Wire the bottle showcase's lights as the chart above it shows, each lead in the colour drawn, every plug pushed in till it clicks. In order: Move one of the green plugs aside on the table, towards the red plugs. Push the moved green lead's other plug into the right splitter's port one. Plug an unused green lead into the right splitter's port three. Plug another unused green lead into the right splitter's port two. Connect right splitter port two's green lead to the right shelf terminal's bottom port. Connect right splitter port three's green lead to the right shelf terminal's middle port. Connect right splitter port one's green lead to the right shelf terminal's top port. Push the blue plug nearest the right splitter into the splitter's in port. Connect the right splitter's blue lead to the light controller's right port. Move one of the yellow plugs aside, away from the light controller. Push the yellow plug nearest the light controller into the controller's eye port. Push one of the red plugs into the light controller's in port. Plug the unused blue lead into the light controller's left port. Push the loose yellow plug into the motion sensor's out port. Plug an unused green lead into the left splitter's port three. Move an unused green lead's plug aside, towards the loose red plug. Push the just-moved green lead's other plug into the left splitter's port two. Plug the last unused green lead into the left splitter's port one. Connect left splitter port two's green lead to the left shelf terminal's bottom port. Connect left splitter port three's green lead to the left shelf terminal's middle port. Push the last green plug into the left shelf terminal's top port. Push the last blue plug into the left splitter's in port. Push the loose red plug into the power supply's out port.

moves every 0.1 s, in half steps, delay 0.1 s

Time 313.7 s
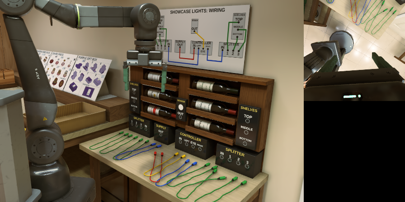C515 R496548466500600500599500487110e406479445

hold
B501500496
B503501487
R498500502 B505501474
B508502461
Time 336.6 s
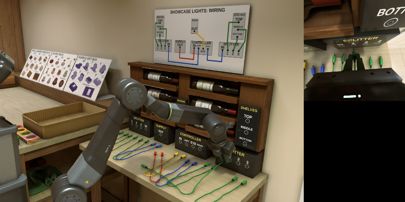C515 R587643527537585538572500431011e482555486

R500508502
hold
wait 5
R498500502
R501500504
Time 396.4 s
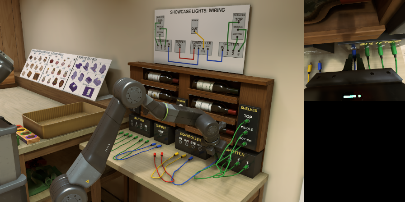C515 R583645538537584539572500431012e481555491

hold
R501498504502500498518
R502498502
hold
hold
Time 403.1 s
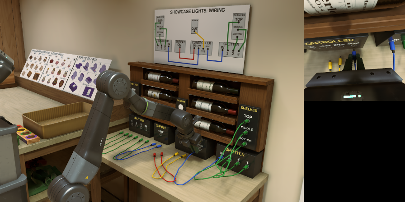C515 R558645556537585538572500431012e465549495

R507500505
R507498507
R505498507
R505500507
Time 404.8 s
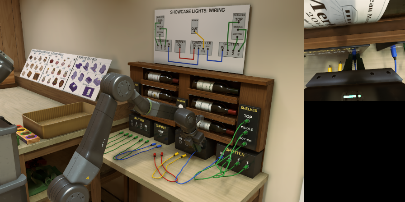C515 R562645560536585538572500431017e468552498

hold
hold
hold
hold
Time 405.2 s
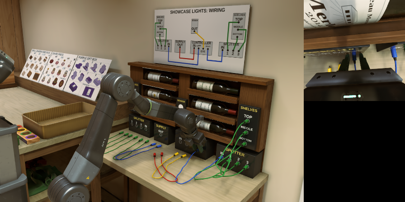C515 R562645560537585538572500431030e468552498

R493480495
R483462492500502500500
R462456497500508500500
R443466506500512502500
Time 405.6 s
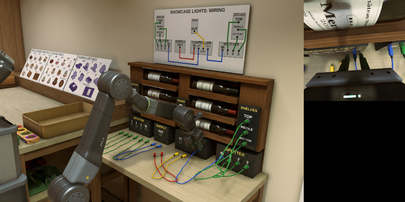C515 R560640559538585538571500430030e466550496

R435486517500514500500
R441508520500514500500
R455518518500510500500
R470514510
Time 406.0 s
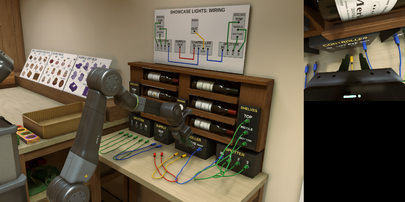C515 R547639563541585534564500423030e457546495

R483508504
R492502503
hold
hold
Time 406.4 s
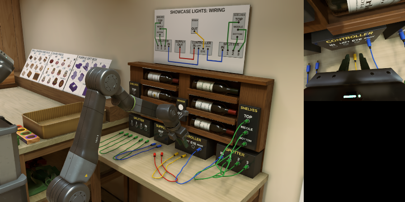C515 R544641564541585534563500423030e456546496

hold
R498500498
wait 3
R498512498
R499528496
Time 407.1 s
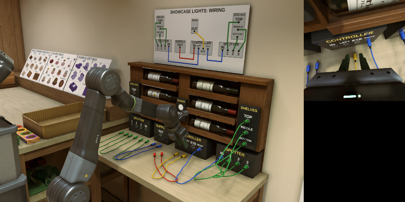C515 R544641564541585534563500423030e456546496

R499544496
R498552498
R496548499
R498534500
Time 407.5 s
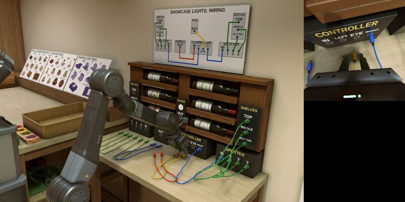C515 R544651564541585533563500423030e458548499

R498522498
R498512498
R498504498
hold
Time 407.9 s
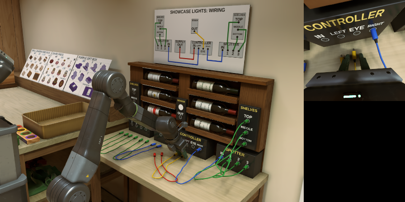C515 R544655564541585534563500423030e460549501

hold
hold
R500500500500500500470
hold
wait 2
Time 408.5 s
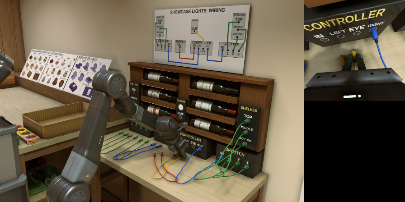C515 R544656564541585533563500423012e461550501

R498494498
R499482496
R499466492
R500448488
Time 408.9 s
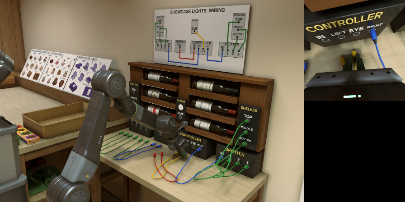C515 R544655564541585534563500423012e460549500

R501438482500502500500
R501438462500510500500
R502448440500522500500
R505476422500534500500
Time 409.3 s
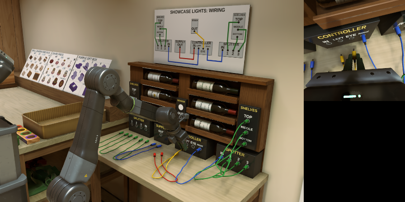C515 R544641557543585532559500419012e455545494

R506504412500540500500
R507518408500542500500
R507522408498544500500
R506530414498542500500
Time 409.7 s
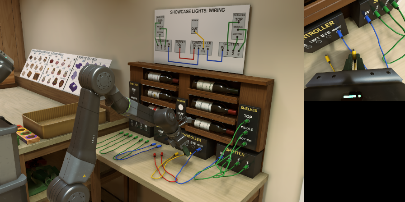C515 R546642538550585518533501406012e452543487

R504540426500536500500
R503546452500522500500
R499544478500510500500
R499534494
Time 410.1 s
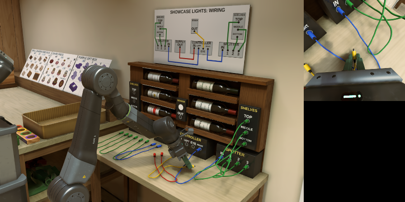C515 R547651525552585506512500401012e454543486

R498522498
hold
R498502500
hold
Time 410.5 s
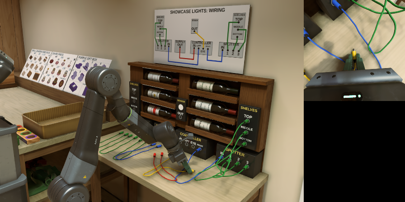C515 R547655525552585506511500401012e457544488

hold
R498498500500500500518
hold
hold
hold
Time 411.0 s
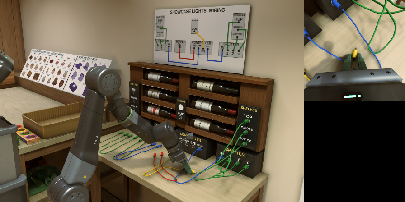C515 R547655525552585506511500401019e457544488

hold
hold
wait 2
R500482498
R500460500
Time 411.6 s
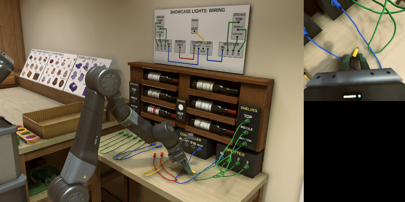C515 R547655525552585506511500401030e457544488

R498436502
R495426509498496498500
R486440538498482498500
R478464572500464500500
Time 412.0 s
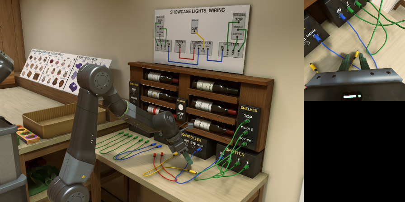C515 R547643526553585507513500401030e451542484

R474486595500454500500
R471500603500450500500
R467506606500448500500
R467506602502448500500
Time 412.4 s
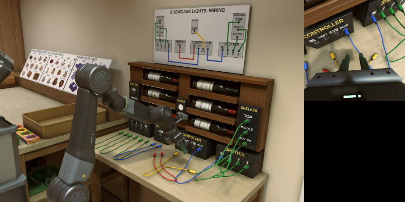C515 R541639547547585524546499411030e449542486

R473506589502456502500
R478504570500464500500
R483502550500474500500
R489500533502484500500
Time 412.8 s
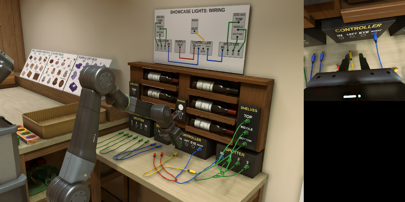C515 R536641564539585536569499428030e451544492

R494500517502490500500
hold
R498498500
hold
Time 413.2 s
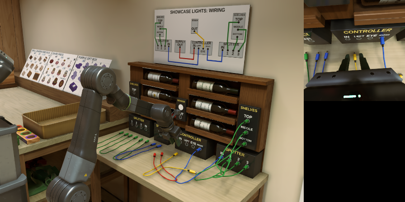C515 R534641569535585540575500434030e452545494

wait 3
R498514498500498500500
R498530498
R498544498500498500500
R498550500500498500500
R498546498
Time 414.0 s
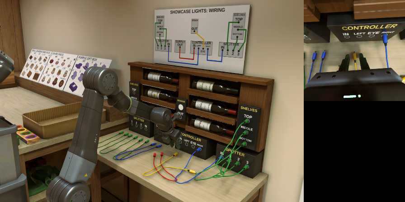C515 R534647568535585540576500435030e454546496

R498534498
R498522498
R498514500
hold
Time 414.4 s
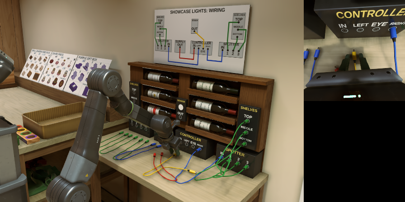C515 R534655568534585540576500435030e457548500

hold
hold
R500498498500500500470
hold
hold
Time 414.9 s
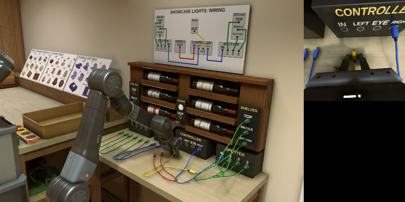C515 R534656568534585540576500435030e457548500

hold
hold
hold
R498488498
R500470498
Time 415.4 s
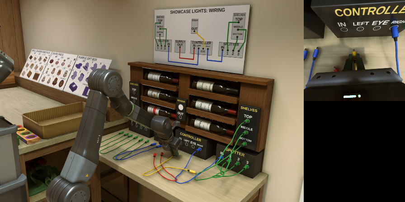C515 R534656568534585540576500435012e457548500

R507448495
R511430493
R528428486500502500500
R554440475500506500500
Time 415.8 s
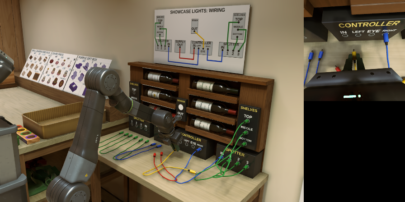C515 R535646568534585540576500435012e454546496

R564474473500508500500
R557510482500508500500
R540530491
R522530499
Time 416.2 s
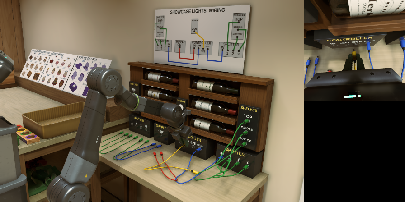C515 R547640563536585539573500432012e458547495

R508520501500502500500
R500510502
R498504502
hold
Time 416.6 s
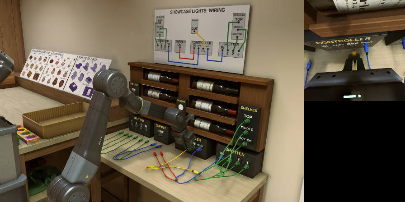C515 R550645563536585538572500431012e462549497

hold
hold
hold
hold
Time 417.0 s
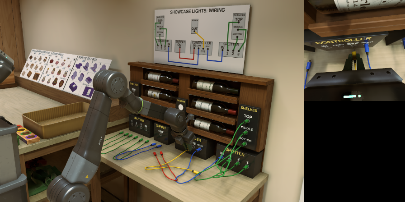C515 R550645564536585538572500431012e462549498

hold
R500498500
R504498503
R507498507
R507496507
